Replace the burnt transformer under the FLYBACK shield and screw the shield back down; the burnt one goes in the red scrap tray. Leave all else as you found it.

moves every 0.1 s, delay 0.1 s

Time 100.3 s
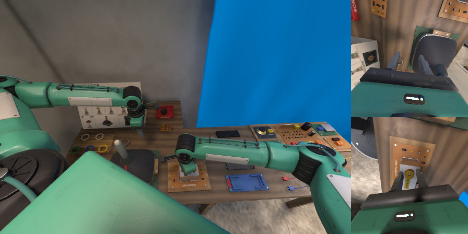C547 R510659312500600500460500592036e599589290 L458635352500600500505500400051e371558326

R500499499501475500500
R500499499500453500500
R500499499500442500500e498480508
R500499499500440500500
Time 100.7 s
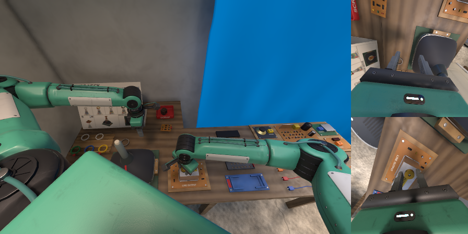C547 R510659312500600500424500564036e599586291 L458635352500600500505500400051e371558326

R501499499500440500500
R500499498499440500500e496481507
R500499498500440500500
R500499499500440499500
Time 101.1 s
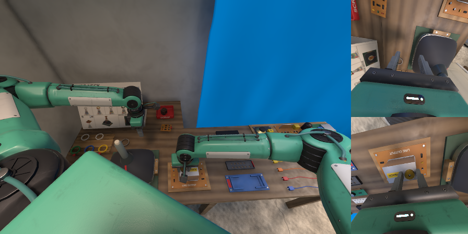C547 R510659312500600500402500482036e598578294 L458635352500600500505500400051e371558326

R501499499500440499500e494483506
R500499499500439500500
R500499499500439500500
R500499499500440500500e493485505
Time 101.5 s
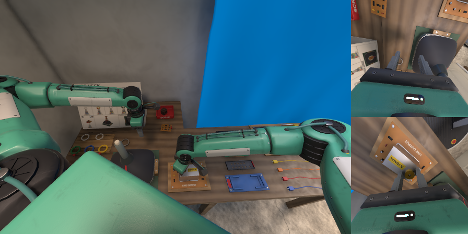C547 R510659312500600500452500412036e596571296 L458635352500600500505500400051e371558326

R501498499500440499500
R500499499500440500500
R500499498500440500500
R501499499500440500500e495488503
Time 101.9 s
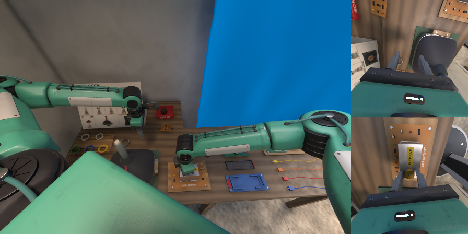C547 R510659312500600500537500407036e594565298 L458635352500600500505500400051e371558326

R501499499500440499500
R500499499500440500500e493489503
R500499499500439500500
R500499499500439500500
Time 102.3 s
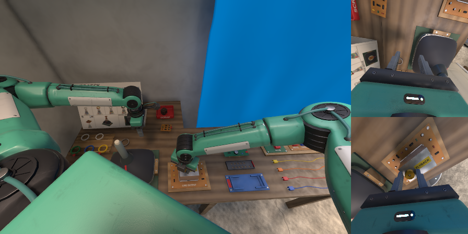C547 R510659312500600500595500469036e591560299 L458635352500600500505500400051e371558326

R501499498500440500500e495491502
R500499499500440500500
R500499499500440500500
R500499499500444500464e496494502
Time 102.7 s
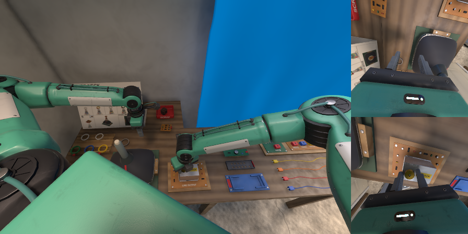C547 R510658312500600500584500555036e589556300 L458635352500600500505500400051e371558326

R501499498500464500500
hold
R501499499500498500500
hold
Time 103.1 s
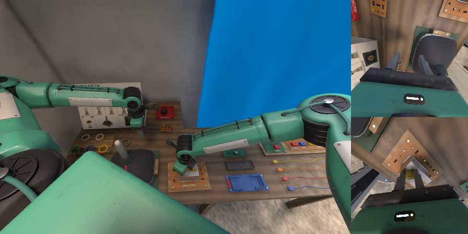C547 R510659312500600500553500585024e588555300 L458636352500600500505500400051e372558326

hold
R501499499500515500500
R501499499500531500500e502504500
R501499499500545500500
R501499498500555500500e503506499
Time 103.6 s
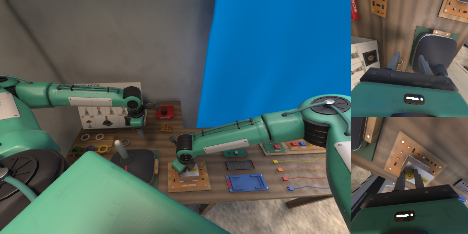C547 R510659312500600500576500565024e589555300 L458635352500600500505500400051e371558326

R500499498501560500500
R500499498501561500500
R500500498500561500500e505512498
R500500498500561501500
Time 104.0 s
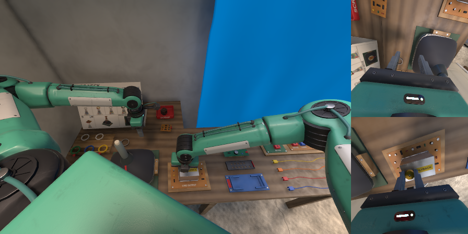C547 R510659312500600500599500484024e590558299 L458635352500600500505500400051e371558326

R500500498500562501500e504510498
R500500498500562501500
R500500498500561501500
R500500499501561501500
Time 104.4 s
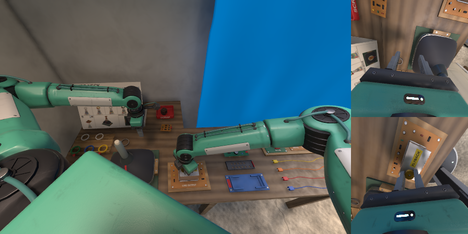C547 R510659312500600500549500413024e592562298 L458635352500600500505500400051e371558326

R500500499501561500500e504514497
R500500499501561500500
R500500499501561500500e505514496
R500500499501559501500
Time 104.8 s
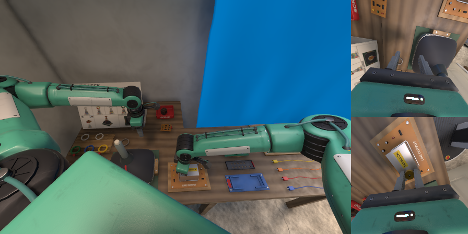C547 R510658312500600500462500407024e595568297 L458635352500600500505500400051e371558326

R500500499501545501500
R500500500500531500500e502508498
R500500500500523500500
R500500500501522500500
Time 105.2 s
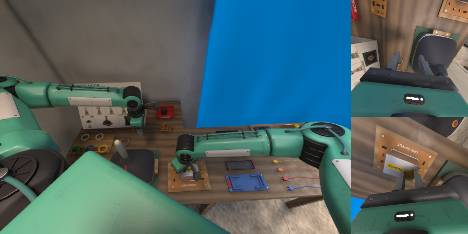C547 R510659312500600500416500445024e596573296 L458635352500600500505500400051e371558326

R500500500501521500500
R500500500501521500500
R500500500501521500500e500504499
R500500500501522500500
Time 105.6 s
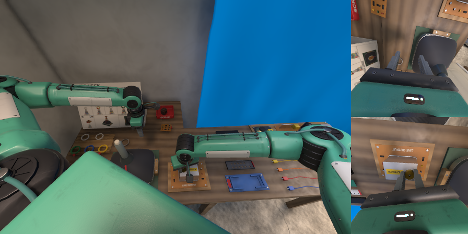C547 R510659312500600500404500474024e597576295 L458635352500600500505500400051e371558326

R500500500501522500500
R500500500501521500500
R501500500501521500500
R501500500501522500500
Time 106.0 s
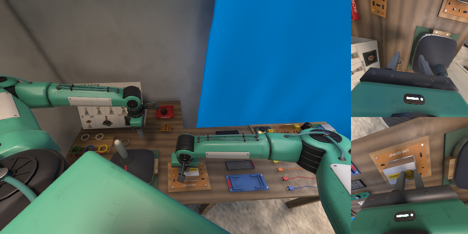C547 R510659312500600500400500505024e598578294 L458635352500600500505500400051e371558326

R501500500501522500500e501505498
R501500500501521500500
R501500500501521500500
R501500500501521500500
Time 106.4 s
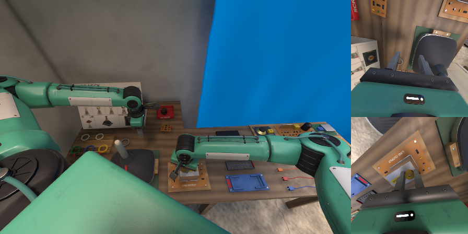C547 R510659312500600500407500536024e598581293 L458635352500600500505500400051e371558326

R501500500501522500500
R501500500501522500500e501506498
R501500500501522500500
R501500500500522500500
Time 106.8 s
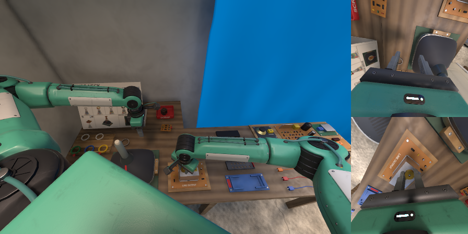C547 R510659312500600500422500562024e599584292 L458635352500600500505500400051e371558326

R501500499500517500500
R500499499500496500500
hold
hold
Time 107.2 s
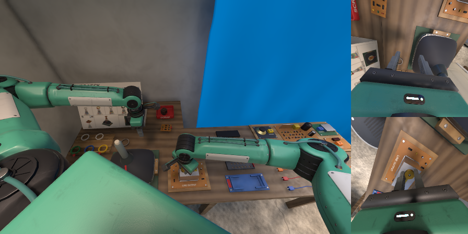C547 R510659312500600500428500570024e599586291 L458635352500600500505500400051e371558326

hold
hold
R500499499500498500520
hold
hold
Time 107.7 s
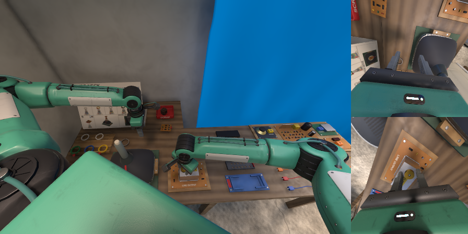C547 R510658312500600500427500569044e599586291 L458635352500600500505500400051e371558326

hold
R501497498
R501489498
R501479498
R503468498e506481503
